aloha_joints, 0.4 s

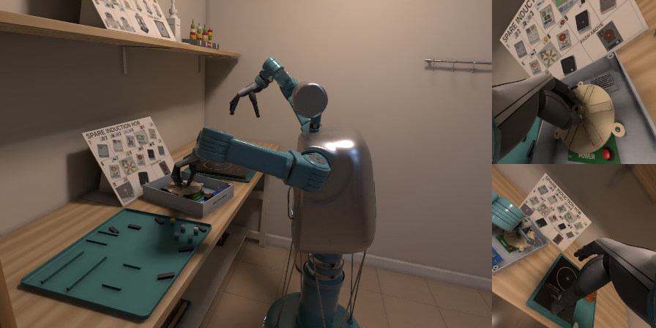R joints 154 36 -85 110 104 -98 75, 424 -121 330, 0 0 -100, 100 0 0, 96, tips 15 -12 123, 21 106 124, 4 106 125. L joints 122 25 -108 101 64 -77 95, 599 102 60, 3 0 -100, -97 -24 -3, 15, tips 16 -33 123, 24 -62 125, 6 -64 125. Torso joints 192. Base. Camera 82 1102 529, 24 -92 -32, -96 -27 6
[2.121, 0.440, -1.887, 1.771, 1.124, -1.342, 1.666, 0.15, 0.016, -0.033, 0.123, 0.024, -0.062, 0.125, 0.006, -0.064, 0.125, 2.680, 0.628, -1.484, 1.916, 1.818, -1.712, 1.313, 1.00, 0.015, -0.012, 0.123, 0.021, 0.106, 0.124, 0.004, 0.106, 0.125, 0.192, 0.000, 0.000, 0.000]

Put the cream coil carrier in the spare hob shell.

[2.113, 0.439, -1.899, 1.773, 1.112, -1.333, 1.677, 0.00, 0.018, -0.049, 0.118, 0.022, -0.052, 0.122, 0.006, -0.057, 0.122, 2.681, 0.628, -1.484, 1.914, 1.819, -1.713, 1.313, 1.00, 0.015, -0.012, 0.123, 0.021, 0.106, 0.124, 0.004, 0.106, 0.125, 0.191, 0.000, 0.000, 0.000]
